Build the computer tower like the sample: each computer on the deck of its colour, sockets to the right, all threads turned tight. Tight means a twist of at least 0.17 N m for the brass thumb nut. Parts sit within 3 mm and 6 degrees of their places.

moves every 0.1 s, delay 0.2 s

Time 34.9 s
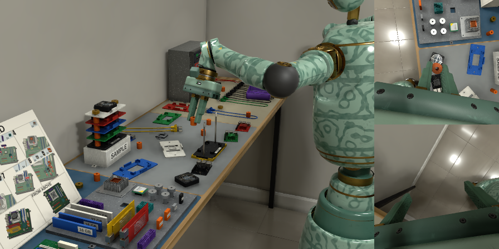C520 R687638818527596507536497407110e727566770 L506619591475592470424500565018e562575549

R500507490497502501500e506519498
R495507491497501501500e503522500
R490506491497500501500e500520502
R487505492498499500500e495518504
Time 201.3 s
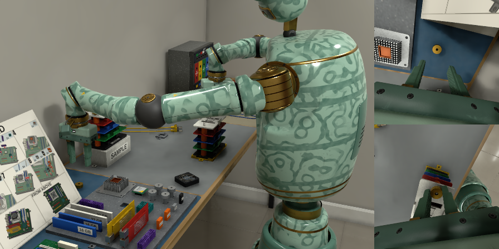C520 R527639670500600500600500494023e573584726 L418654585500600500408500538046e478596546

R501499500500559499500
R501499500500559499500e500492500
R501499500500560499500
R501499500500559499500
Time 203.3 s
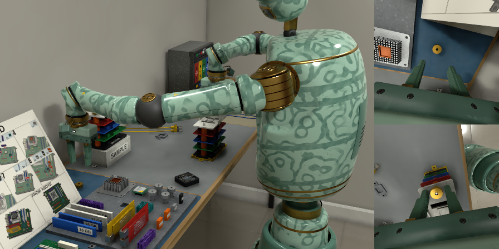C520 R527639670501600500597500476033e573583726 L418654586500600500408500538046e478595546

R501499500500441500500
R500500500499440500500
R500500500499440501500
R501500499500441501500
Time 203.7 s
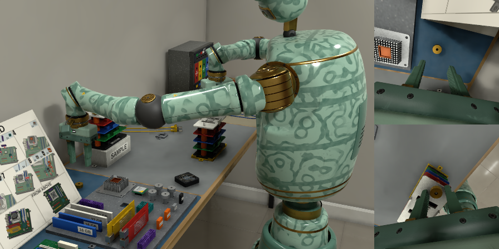C520 R527639670500600500580500560033e573589726 L418654585500600500408500538046e478596546

R501499499500441501500
R500499500500441500500
R500500500500440500500
R500500500500440500500e501518497
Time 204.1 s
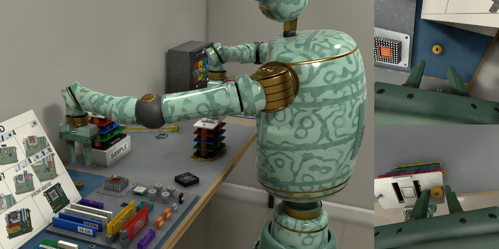C520 R527639670500600500506500600033e573593725 L418654585500600500408500538046e478596546

R501500500499441501500
R501500500499442501500
R501500500500441500500
R500499499500448500479
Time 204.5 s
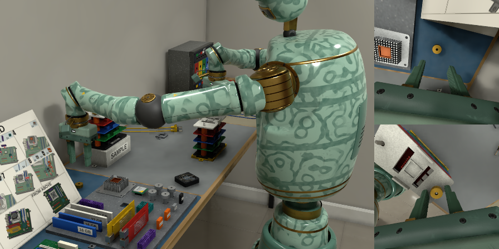C520 R527639670500600500427500568033e574600724 L418654586500600500408500538046e478596546

R500499499500489500500
R501500500500532500500
R501500500501553500500e500488504
R501500500501558499500
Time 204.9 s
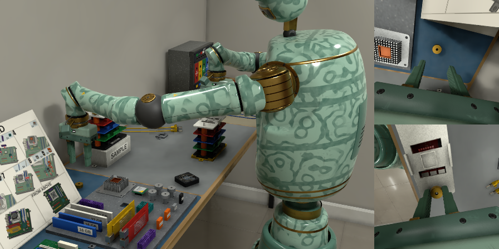C520 R527639670500600500414500552024e573601723 L418654586500600500408500538046e478596546

R501500500500559500500
R501500500500557500500
R501500500500558499500
R501500500500558499500
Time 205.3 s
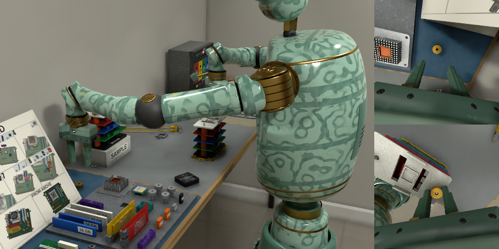C520 R527639670500600500483500598024e573595725 L418654585500600500408500538046e478596546

R501500500501557499500
R501500500501557499500e498491501
R501500500500557499500
R501500500500555499500
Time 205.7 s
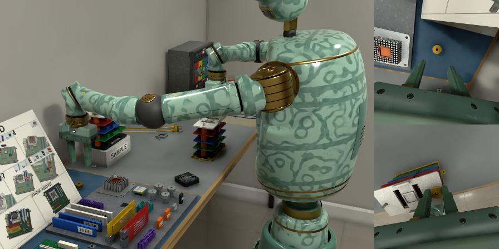C520 R527639670500600500564500577024e573590726 L418654585500600500408500538046e478596546

R501500500501549499500
R501500500501541499500
R501500500501536499500
R501500500500536499500
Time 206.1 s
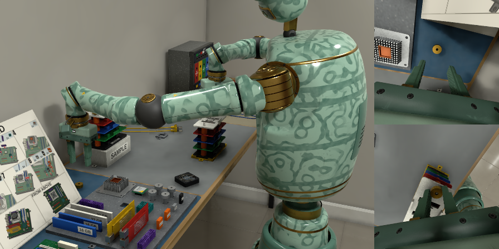C520 R527639670500600500599500516024e573586726 L418654585500600500408500538046e478596546

R501500500500536499500
R501500500500535499500
R500499499501527500500
R500499499501517500500
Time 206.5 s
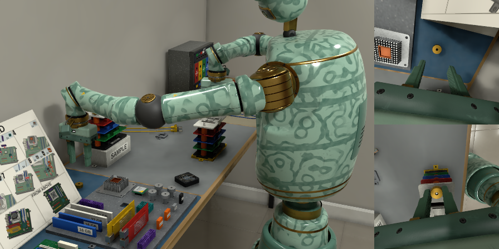C520 R527639670500600500594500465023e573583727 L418654585500600500408500538046e478596546

R500500500500497500500
hold
hold
hold
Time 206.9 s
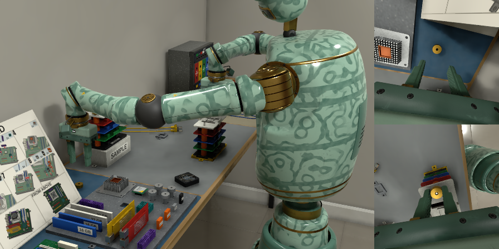C520 R527639670500600500591500459023e572582726 L418654585500600500408500538046e478596546

hold
R501500500500508500500
R501500500500517500500
R501500500500521500500
R501500500500521500500
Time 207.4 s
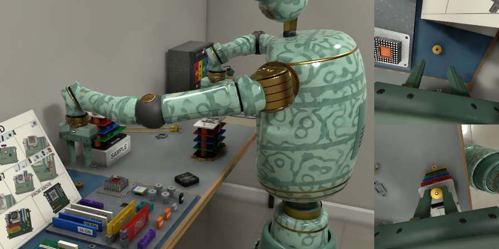C520 R527639670500600500586500449023e572581726 L418654585500600500408500538046e478596546

R500500500500522500500
R500500500500521500500
R500500500500513500500
hold
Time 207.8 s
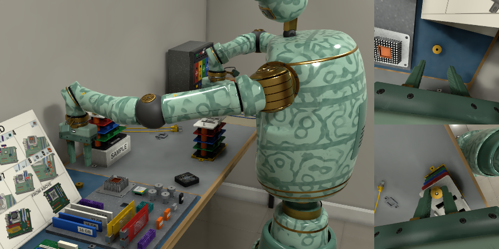C520 R527639670500600500567500426023e572580726 L418654585500600500408500538046e478596546

hold
R500499500500501500513
hold
R501500500
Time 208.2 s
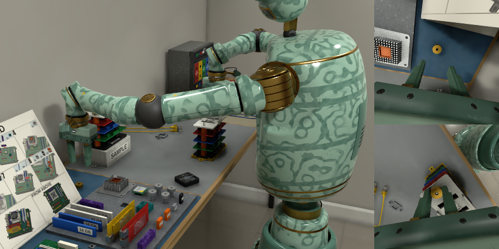C520 R527639670500600500564500423034e572580726 L418654585500600500408500538046e478596546

hold
R501497500 L500501499
R501486502 L500513495
R503476506500500500519 L499525491
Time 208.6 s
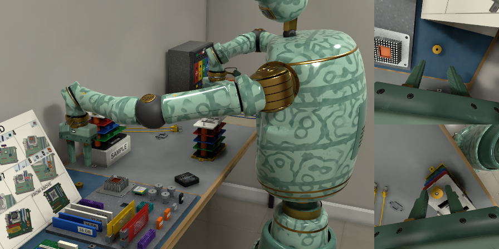C520 R527639670500600500564500423036e573579727 L418654585500600500408500538046e478596546

R508479519 L498529489
R514490533500500500533 L498525491
R517497539 L499519495
R517499539500500500509 L500513497
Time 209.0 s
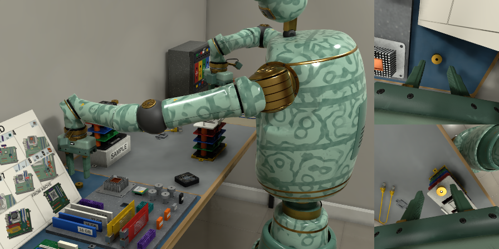C520 R530631678500600500564500423070e582576729 L417665581500600500408500538046e479600546

R513500532 L500511498
R510500524 L500510498
R505500514 L500506500
hold
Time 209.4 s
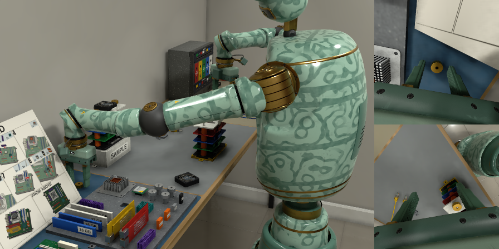C520 R536631692500600500564500423079e598577731 L417671580500600500408500538046e480603548

hold
R501499499
L500499499500500500473
hold
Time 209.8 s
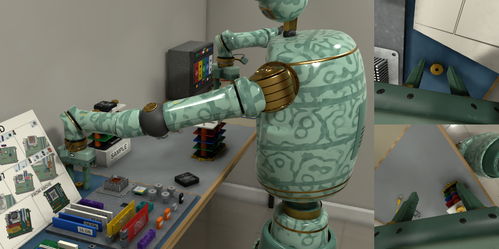C520 R537631693500600500564500423079e598577731 L417671580500600500408500538046e480603548

hold
hold
L501497501
L502484503500500500495
L503470506
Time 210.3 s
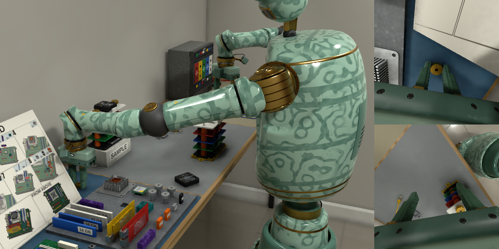C520 R537631693500600500564500423079e599577731 L417671580500600500408500538024e480603548

L505463507
L509464510
R500500500 L519468515
L531474521e498493484
